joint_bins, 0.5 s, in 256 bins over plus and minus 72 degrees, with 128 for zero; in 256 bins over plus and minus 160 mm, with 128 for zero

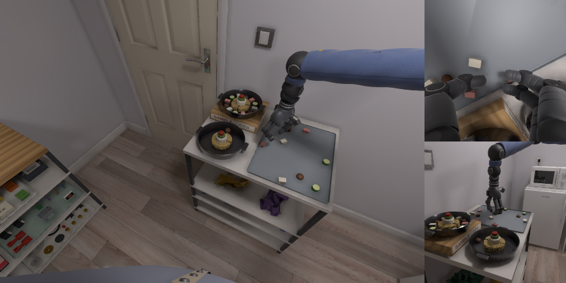R joints 96 21 -112 87 -70 6 19, 833 -62 73, 0 0 -100, -73 68 0, 30, tips 0 -28 159, 15 25 160, -15 25 160. Torso joints 727. Camera 132 22 741, 63 22 -75, 32 -95 0

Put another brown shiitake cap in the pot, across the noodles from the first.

123 123 130 93 126 135 149 62 128 128 128 128 128 128 128 128 128 127
